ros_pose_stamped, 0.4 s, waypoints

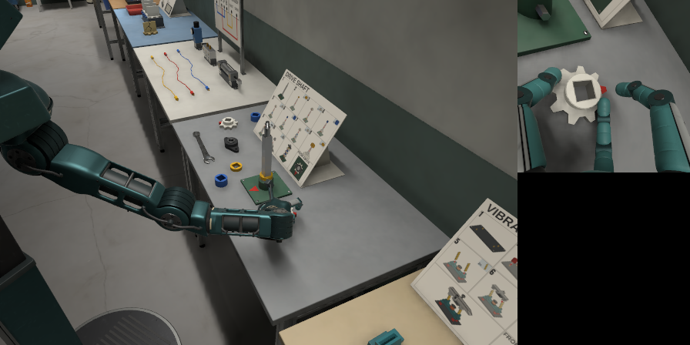R 517 -447 33, 80 -7 -60, -3 -100 8, 54, tips 0 -70 152, 24 14 153, -7 4 152. Base. Camera -241 -777 839, 68 40 -62, 52 -86 1
pose: {position: {x: 0.5171, y: -0.4475, z: 0.0333}, orientation: {x: 0.895, y: 0.004, z: 0.445, w: 0.044}}
gripper: {position: 0.0537}
thumb: {thumb_x: 0.0000, thumb_y: -0.0699, thumb_z: 0.1524}
index: {index_x: 0.0238, index_y: 0.0138, index_z: 0.1526}
middle: {middle_x: -0.0069, middle_y: 0.0040, middle_z: 0.1522}
base: {forward: 0.0000, left: 0.0000, turn_left: 0.000}

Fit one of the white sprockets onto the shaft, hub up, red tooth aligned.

pose: {position: {x: 0.5171, y: -0.4475, z: 0.0335}, orientation: {x: 0.895, y: 0.004, z: 0.445, w: 0.044}}
gripper: {position: 0.0430}
thumb: {thumb_x: 0.0000, thumb_y: -0.0525, thumb_z: 0.1525}
index: {index_x: 0.0240, index_y: 0.0139, index_z: 0.1526}
middle: {middle_x: -0.0062, middle_y: 0.0038, middle_z: 0.1524}
base: {forward: -0.0001, left: 0.0000, turn_left: 0.000}
